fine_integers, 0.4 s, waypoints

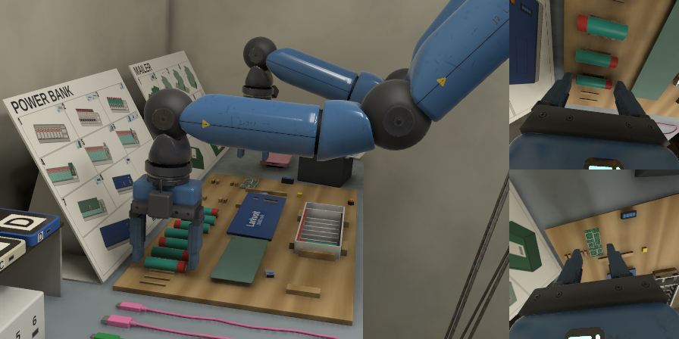R 570 -258 83, 0 0 -100, -100 6 0, 46. L 617 238 34, 0 0 -100, -100 0 0, 78. Base. Camera 359 1089 435, 14 -95 -28, -98 -17 7
57007,-25825,8298,-21581,22828,12,4605,61702,23842,3356,22222,-22173,-58,7817,0,0,0

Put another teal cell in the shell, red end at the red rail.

56993,-25830,8300,-21581,22828,14,4605,61732,23839,3361,22236,-22186,-31,6017,-15,-2,-1
